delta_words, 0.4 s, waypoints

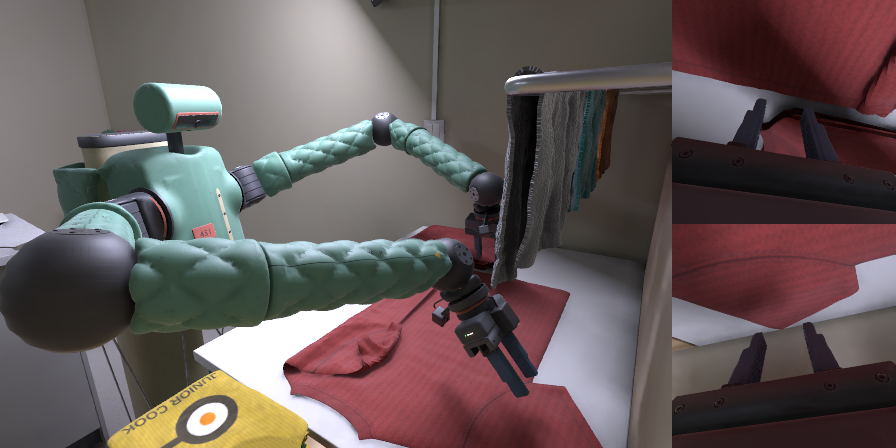R 273 409 490, 49 77 -41, 63 0 77, 44. L 417 410 1001, 17 96 21, -77 0 63, 41. Base. Camera 1285, -1 29 96, 100 4 0

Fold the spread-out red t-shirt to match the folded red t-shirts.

R right 41 down 37 near 36 tipaway 0 L right 98 down 39 near 79 tipaway 14 tipright 11 B500500500
